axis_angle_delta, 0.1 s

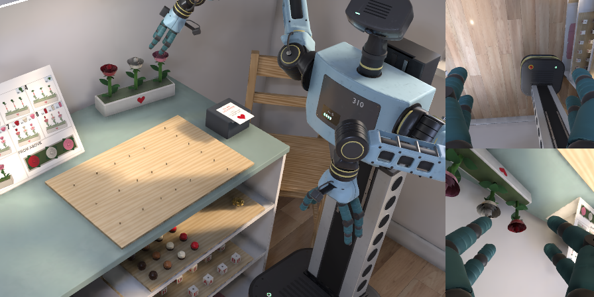R 257 -678 1095, 35 -36 -86, 71 70 0, 60, tips 19 -38 131, 19 38 131, -19 38 131, -19 -38 131. L 447 233 1110, 0 0 -100, 0 -100 0, 112, tips 19 66 131, 19 -66 131, -19 -66 131, -19 66 131. Base. Camera 1309 738 2012, -56 -57 -61, -75 66 8

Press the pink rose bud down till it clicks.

done
